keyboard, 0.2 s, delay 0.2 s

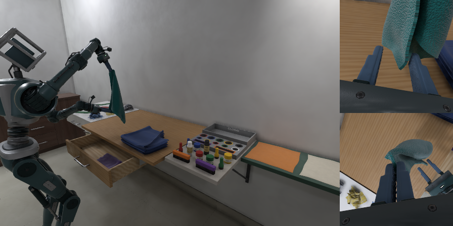R -463 66 1420, 38 91 17, -4 20 -98, 4. L -509 390 1400, 82 32 48, 50 2 -86, 40. Base. Camera 1403, 0 29 96, 100 1 0

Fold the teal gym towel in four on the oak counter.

R> x4 L> w1
